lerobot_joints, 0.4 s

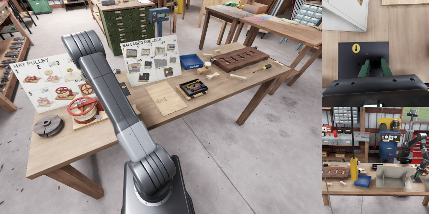R joints -30 60 67 -24 58 110, 662 187 18, 14 -33 -94, -92 -40 0, 32. Torso joints 483. Base. Camera -89 -8 663, 66 -9 -74, -13 -99 0
{"j1.pos": -29.8, "j2.pos": 60.0, "j3.pos": 66.6, "j4.pos": -24.4, "j5.pos": 58.2, "j6.pos": 110.1, "grip.pos": 29, "t1.pos": 483.0, "forward.pos": 0.0, "left.pos": 0.0, "turn_left.pos": 0.0}

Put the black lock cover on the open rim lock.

{"j1.pos": -29.8, "j2.pos": 58.1, "j3.pos": 66.5, "j4.pos": -23.7, "j5.pos": 59.9, "j6.pos": 109.1, "grip.pos": 0, "t1.pos": 483.1, "forward.pos": 0.0, "left.pos": 0.0, "turn_left.pos": 0.0}
